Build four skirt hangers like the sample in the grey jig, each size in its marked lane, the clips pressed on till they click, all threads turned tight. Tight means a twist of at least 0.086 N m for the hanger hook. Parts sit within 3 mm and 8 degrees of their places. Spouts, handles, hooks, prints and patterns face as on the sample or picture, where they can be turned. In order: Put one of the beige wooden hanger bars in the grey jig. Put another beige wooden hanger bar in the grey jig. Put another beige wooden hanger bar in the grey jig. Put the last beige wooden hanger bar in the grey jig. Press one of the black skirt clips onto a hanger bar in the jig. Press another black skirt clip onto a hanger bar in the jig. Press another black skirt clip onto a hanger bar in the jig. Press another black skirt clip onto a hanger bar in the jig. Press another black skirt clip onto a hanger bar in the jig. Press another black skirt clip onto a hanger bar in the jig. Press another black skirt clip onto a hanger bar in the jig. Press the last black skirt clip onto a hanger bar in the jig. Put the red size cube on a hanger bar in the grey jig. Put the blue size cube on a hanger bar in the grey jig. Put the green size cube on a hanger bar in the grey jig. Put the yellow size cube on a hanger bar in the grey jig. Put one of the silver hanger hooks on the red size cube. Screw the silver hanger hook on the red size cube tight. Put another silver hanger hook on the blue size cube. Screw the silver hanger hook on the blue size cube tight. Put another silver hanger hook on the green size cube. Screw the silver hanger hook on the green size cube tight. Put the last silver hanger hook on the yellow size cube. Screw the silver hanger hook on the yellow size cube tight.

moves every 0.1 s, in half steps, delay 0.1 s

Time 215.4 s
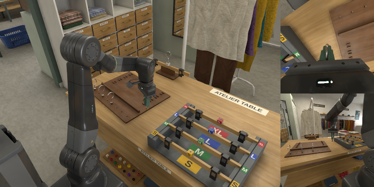C537 R501684470500600501458499591004e448575413

R600482464500520498500
R600482464498520500500
R600480466498520500500
R600482466500520498500
R598482464500520498500
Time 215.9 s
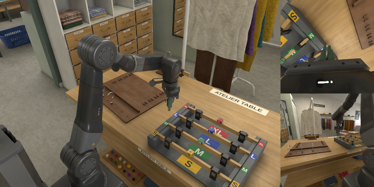C537 R530679460499600500477500597004e461579415

R598480464500520500500
R598480464500520500500
R600482464500520498500
R598482464500520498500
R596482466500520498500
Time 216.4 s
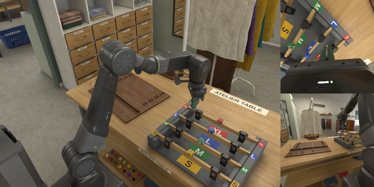C537 R558674450500600500496500600004e477586416

R588486468500518498500
R578490472500516500500
R564496476500514500500
R550504482500510498500
R532510488500506498500
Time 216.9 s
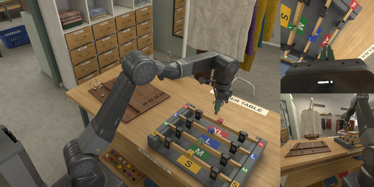C537 R582671442499600501513500599004e494597416

R516514494500506498500
R504508498
R498500500500500500500
hold
hold
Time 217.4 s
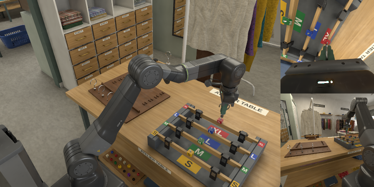C537 R587674440500600500517500599004e498600417

hold
hold
R496496500
R494496502
R496496502
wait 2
R496504500
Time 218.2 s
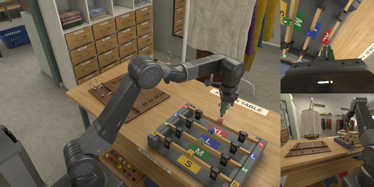C537 R587673441500600500517500599004e498600417

R496510500
R496514500
R496516498
R496514498
R498510500
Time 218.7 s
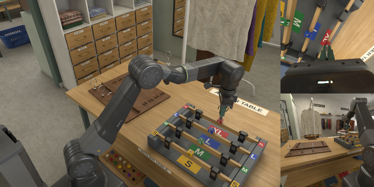C537 R586677441500600501517499599004e498600417

R498506500
hold
R496504500500500500500
hold
R498504500500506500500
R498504500500542500500
R498504500500580500500
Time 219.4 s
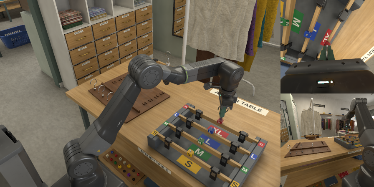C537 R586678440501600500519500598004e498600417

R496504500500596500500
R496504500500600500500
R496504500500600500500
R496504500500600500500
R496504500500600500500
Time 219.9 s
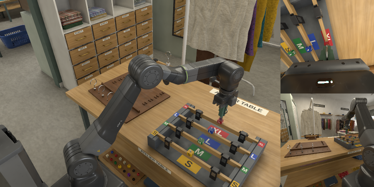C537 R586678441501600500587499550004e498600417

R496504500500600500500
R496504500500602500500
R496504500500602500540
R496504500500600502540
R496504500500592502540
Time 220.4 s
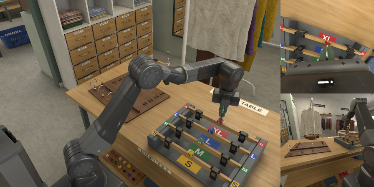C537 R587678441501600500591499458004e498600417

R496504500500558500540
R496502500500520500540
R496498500500504500537
hold
hold
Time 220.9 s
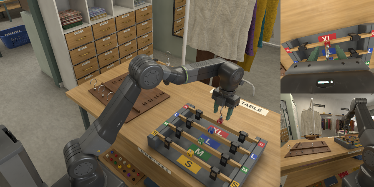C537 R586679441500600500563500423064e499600417

hold
R498496500500454500500
R498496500500408500500
R498498498500392500500
R498500498500392498500
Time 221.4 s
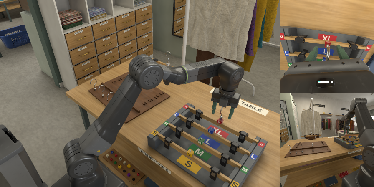C537 R586678441500600500591500458064e499601417

R498498500500392498500
R496498500500392500500
R496498500500392500500
R498498500500392500500
R498498500500392500500
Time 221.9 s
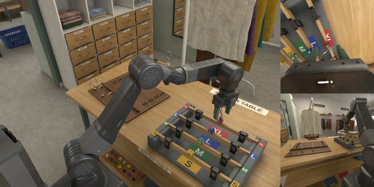C537 R586678441500600500582500557064e498600417

R498498500500392500500
R496498500500392500500
R496498500500392500500
R498498500500392500500
R498498500500392498500
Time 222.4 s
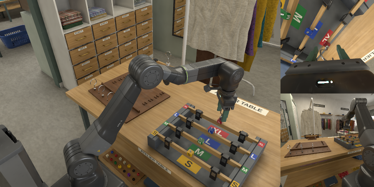C537 R586678441500600500492500600064e499600417

R498498498500392498500
R496496500500392500500
R498498500500392500500
R498498500500392500500
R498498500500392498500
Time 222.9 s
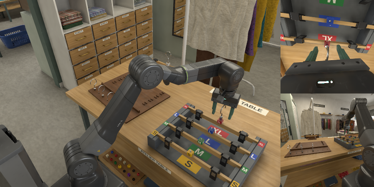C537 R586678441500600500410500544064e499600417

R496498500500392498500
R496498500500392500500
R498498500500392500500
R498498498500392498500
R498498498500392498500
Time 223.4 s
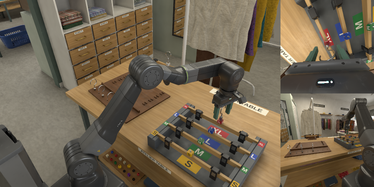C537 R586678441500600500417500445064e499601417

R498498500500392500500
R498498500500392500460
R496498500500392498460
R496498500500400498460
R498498500500438500500
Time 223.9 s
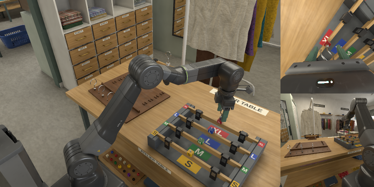C537 R586678441500600500505500400064e498600417

R498498500500486500460
R498498500500542500466
R496498500500588500500
R496498500500606500500
R498498500500608500500
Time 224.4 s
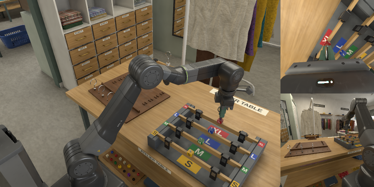C537 R586679441500600500478500402004e499600417

R498498500500608500500
R498498498500608500500
R498498498500608500500
R498498500500608500500
R496498500500608500500
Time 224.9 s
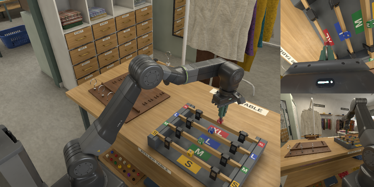C537 R586679441500600500405500469004e499600417

R496498500500608500500
R496498500500608500500
R498498500500608502500
R498496500500608502500
R496498500500608500500
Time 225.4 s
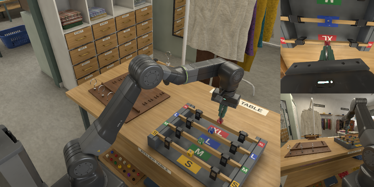C537 R586679441500600500425500566004e499600417

R496498500500608500500
R496496500500608500500
R498496498500610500500
R498496498500610500500
R498498500500608500500
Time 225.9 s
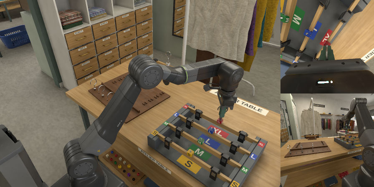C537 R586678441500600500520500598004e498600417

R496498500500608500500
R496498500500608500500
R498496500502608500500
R498496500502608500500
R496498500500608500500
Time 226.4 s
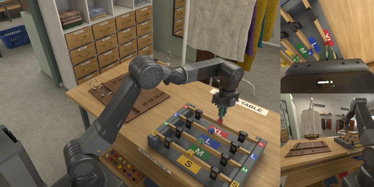C537 R586678441500600500595500532004e499600417

R496498500500608500500
R498498500500608500540
R498496500500608500540
R498496500500600500540
R496498500500562500540
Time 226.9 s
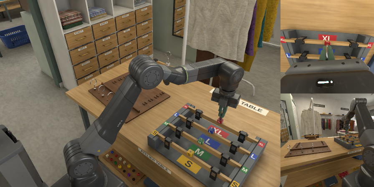C537 R586679441500600500576500436004e499601417

R496498498500522500540
R498498500500504500529
R498498500
hold
hold
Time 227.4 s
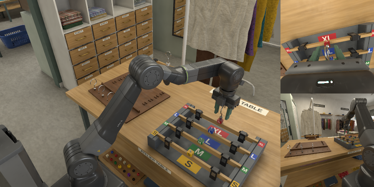C537 R586678441500600500563500422058e499601417

hold
hold
R498498500500452498500
R498498500500406498500
R496498500500394500500
R498498500500392500500
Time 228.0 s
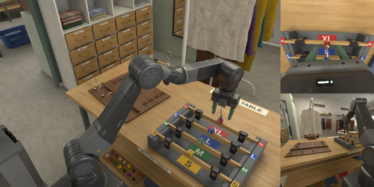C537 R586678441501600500586500449065e498600417

R498498500500392500500
R498498498500392500500
R496498498500392500500
R496498500500392500500
R498498500500392500500
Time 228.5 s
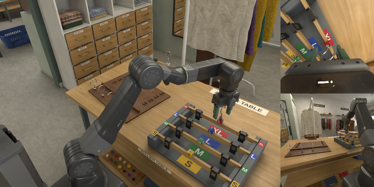C537 R586679440500600500588500548065e499600417

R498498500500392500500
R498498500500392500500
R496496500500392500500
R496498500500392500500
R498498500500392500500
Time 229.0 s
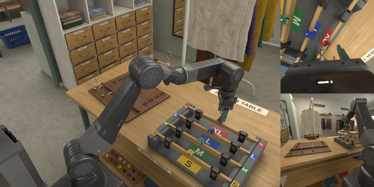C537 R586678441500600500503500600065e499600417

R498498500500392498500
R498498500500392498500
R496498500500392500500
R498498500500392500500
R498498498500392500500
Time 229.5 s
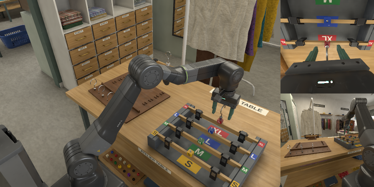C537 R586678441500600500415500553065e498600417

R498498498500392500500
R498498500500392498500
R496498500500392498500
R496496500500392500500
R498498500500392500500
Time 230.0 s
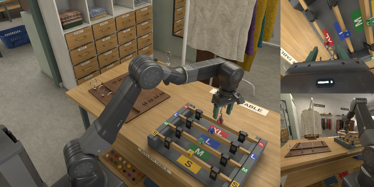C537 R586679441500600500412500453065e498600417

R498498500500392498500
R498498500500392498460
R498498500500392500460
R498498500500400500460
R496498500500438500500
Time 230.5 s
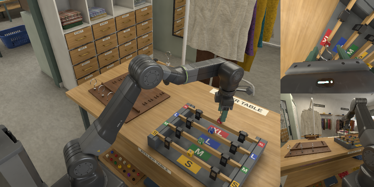C537 R586678441500600500496500400065e499601417

R496498500500486500500
R498498500500542500500
R498498500500588500500
R496498498500606500460
R496498498500608500463
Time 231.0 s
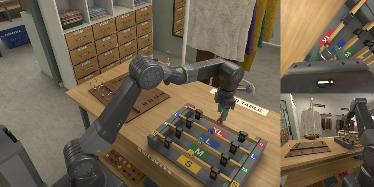C537 R586678441500600500488500401037e499601417

R498498500500608500500
R498498500500608500500
R498498500500608500500
R498498500498608500500
R498498500498608500500
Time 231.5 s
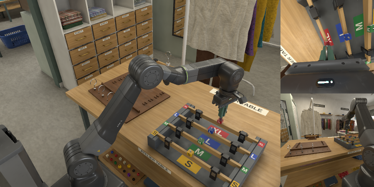C537 R586679441500600501408500460004e499600417

R496498500500608500500
R496498498500608500500
R496498500500608500500
R498498500500608500500
R498498500500608500500
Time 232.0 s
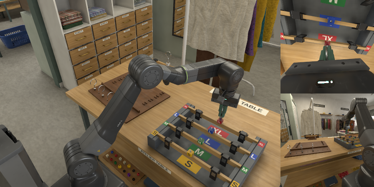C537 R586679441501600500419500558004e498600417

R498496500500608500500
R496496500500608500500
R496498498500608500500
R498498498500608500500
R498496498500608500500
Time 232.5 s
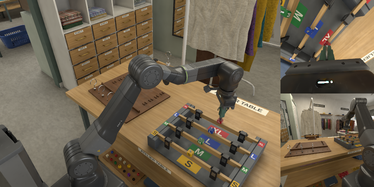C537 R586679441501600500509500600004e498600417

R498496500502608500500
R496498500502610500500
R496498500500610500500
R496498500500608500500
R498496500502608500500
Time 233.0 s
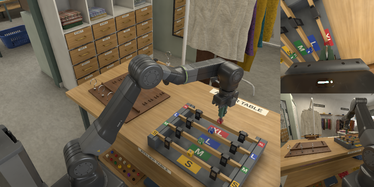C537 R586679441501600500591500542004e498600417

R498496500502608500500
R498498500500608500540
R498498500500608500540
R496496500500600500540
R496496500500562500540
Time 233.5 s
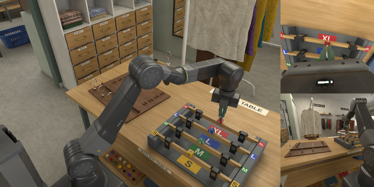C537 R586679441500600500582500443005e499600417

R498498500500520500537
hold
R498500500500500500500
R496498500
hold
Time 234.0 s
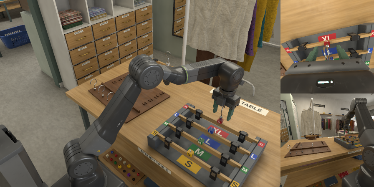C537 R586678441500600500563500423064e499601417

hold
hold
R498498500500454500500
R498498500500408500500
R498498500500392500500
R498498498500392500500
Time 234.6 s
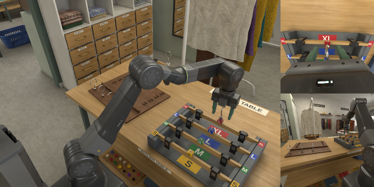C537 R586678441500600500586500449064e499601417

R496498498500392500500
R496498500500392500500
R498498500500392498500
R498498500502392500500
R498498500500392500500
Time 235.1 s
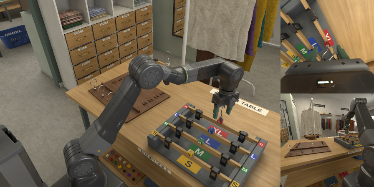C537 R586678441500600500588500548064e498600417

R498498500500392500500
R496498500500392500500
R496498500500392500500
R498498500500392500500
R498498500500392498500
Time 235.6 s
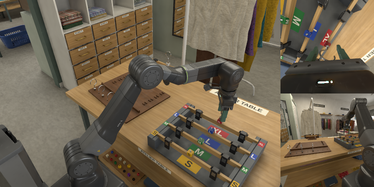C537 R586678441500600500503500600064e499600417

R498498498500392498500
R496496500500392500500
R498498500500392500500
R498498500500392500500
R496498500500392500500
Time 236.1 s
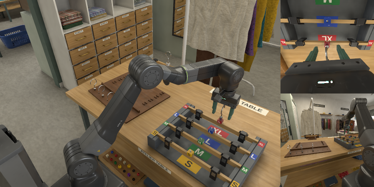C537 R586678441500600500415500553064e499600417

R496498500500392498500
R498498500500392498500
R498498500500392500500
R498498500500392500500
R498498498500392498500
